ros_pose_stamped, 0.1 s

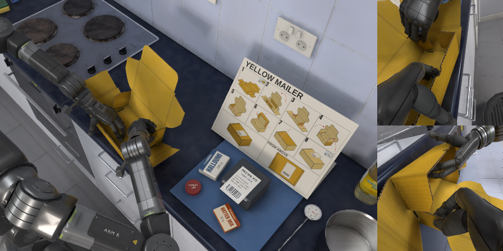R 443 -160 69, 66 -8 -75, 13 99 1, 0, tips 14 37 124, 22 49 125, 4 50 125, -12 49 120, -28 49 110. L 362 -8 21, -19 -10 -98, -52 86 1, 96, tips 15 12 123, 21 -106 124, 5 -106 126, -13 -107 122, -28 -105 102. Base. Camera -33 -742 1108, 46 39 -80, 66 -75 1
right_pose: {position: {x: 0.4425, y: -0.1596, z: 0.0694}, orientation: {x: 0.063, y: 0.932, z: -0.019, w: 0.356}}
right_gripper: {position: 0.0000}
right_thumb: {thumb_x: 0.0143, thumb_y: 0.0374, thumb_z: 0.1243}
right_index: {index_x: 0.0218, index_y: 0.0494, index_z: 0.1254}
right_middle: {middle_x: 0.0040, middle_y: 0.0502, middle_z: 0.1249}
right_ring: {ring_x: -0.0120, ring_y: 0.0489, ring_z: 0.1200}
right_little: {little_x: -0.0280, little_y: 0.0490, little_z: 0.1096}
left_pose: {position: {x: 0.3623, y: -0.0075, z: 0.0211}, orientation: {x: 0.267, y: -0.957, z: 0.024, w: 0.106}}
left_gripper: {position: 0.0960}
left_thumb: {thumb_x: 0.0154, thumb_y: 0.0125, thumb_z: 0.1229}
left_index: {index_x: 0.0215, index_y: -0.1058, index_z: 0.1242}
left_middle: {middle_x: 0.0048, middle_y: -0.1055, middle_z: 0.1261}
left_ring: {ring_x: -0.0128, ring_y: -0.1065, ring_z: 0.1219}
left_little: {little_x: -0.0282, little_y: -0.1047, little_z: 0.1020}
base: {forward: 0.0000, left: 0.0000, turn_left: 0.000}

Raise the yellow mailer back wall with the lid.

right_pose: {position: {x: 0.4279, y: -0.1565, z: 0.0563}, orientation: {x: 0.059, y: 0.897, z: -0.028, w: 0.438}}
right_gripper: {position: 0.0006}
right_thumb: {thumb_x: 0.0173, thumb_y: 0.0655, thumb_z: 0.1123}
right_index: {index_x: 0.0188, index_y: 0.0335, index_z: 0.1184}
right_middle: {middle_x: 0.0043, middle_y: 0.0469, middle_z: 0.1235}
right_ring: {ring_x: -0.0120, ring_y: 0.0469, ring_z: 0.1190}
right_little: {little_x: -0.0279, little_y: 0.0490, little_z: 0.1096}
left_pose: {position: {x: 0.3576, y: -0.0072, z: 0.0098}, orientation: {x: 0.265, y: -0.956, z: -0.002, w: 0.122}}
left_thumb: {thumb_x: 0.0155, thumb_y: 0.0123, thumb_z: 0.1233}
left_index: {index_x: 0.0214, index_y: -0.1060, index_z: 0.1243}
left_middle: {middle_x: 0.0054, middle_y: -0.1088, middle_z: 0.1269}
left_ring: {ring_x: -0.0127, ring_y: -0.1063, ring_z: 0.1215}
left_little: {little_x: -0.0281, little_y: -0.1047, little_z: 0.1021}
base: {forward: 0.0001, left: -0.0001, turn_left: 0.000}
